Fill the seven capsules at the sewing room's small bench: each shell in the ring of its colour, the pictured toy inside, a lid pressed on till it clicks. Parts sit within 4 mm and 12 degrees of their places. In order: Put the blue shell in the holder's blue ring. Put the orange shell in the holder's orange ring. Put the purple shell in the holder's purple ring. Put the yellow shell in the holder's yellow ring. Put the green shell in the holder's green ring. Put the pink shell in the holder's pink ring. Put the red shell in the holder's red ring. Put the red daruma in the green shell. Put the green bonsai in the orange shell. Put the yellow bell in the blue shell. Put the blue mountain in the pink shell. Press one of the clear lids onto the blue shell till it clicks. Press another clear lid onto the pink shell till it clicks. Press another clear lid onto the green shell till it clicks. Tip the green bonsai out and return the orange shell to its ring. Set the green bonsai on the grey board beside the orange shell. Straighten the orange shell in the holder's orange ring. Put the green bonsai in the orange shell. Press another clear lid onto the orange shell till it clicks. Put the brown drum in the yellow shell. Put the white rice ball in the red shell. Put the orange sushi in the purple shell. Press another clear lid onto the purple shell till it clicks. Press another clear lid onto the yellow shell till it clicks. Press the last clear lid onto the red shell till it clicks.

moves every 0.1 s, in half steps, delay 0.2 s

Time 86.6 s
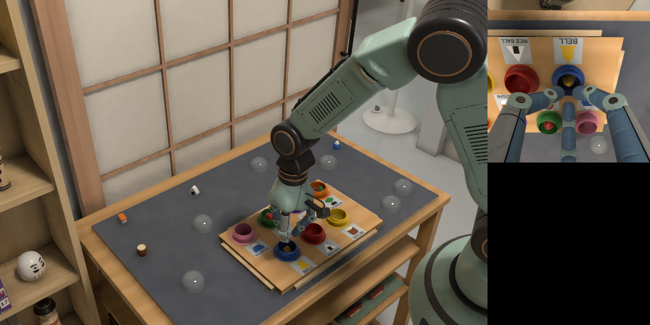C535 R525692454500600500401500483014t500485646i513507647m487507646e571565417

Rt500447500i549529500m451528500
Rt500454494i541524494m458524494
Rt500472493
Ri511506496
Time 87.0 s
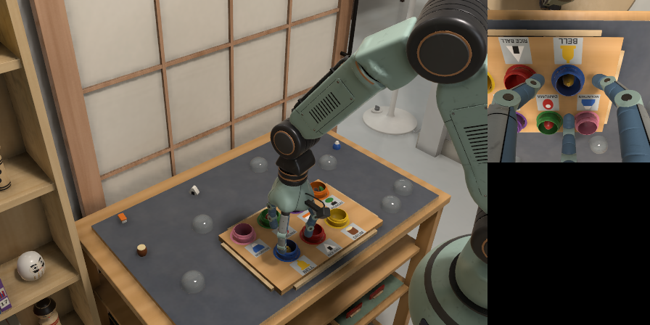C535 R525692454500600500401500483110t500436652i554531652m445532653e571565417

hold
hold
hold
hold
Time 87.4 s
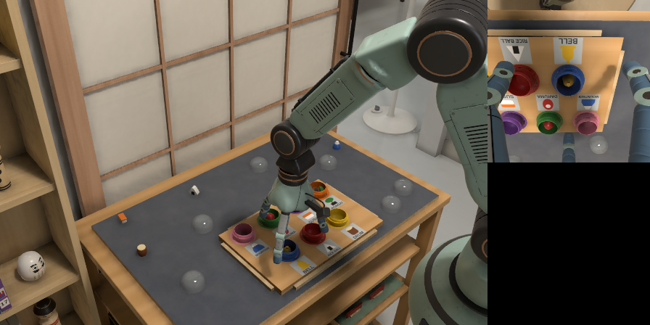C535 R525692454500600500401500483142t500418646i571541647m429541647e571565417

R507500521t500513501i490494500m510494500
R518500545t500514501
R527500565t500511500i491495499m509495499
R533502577t500506499i491495499m509495499
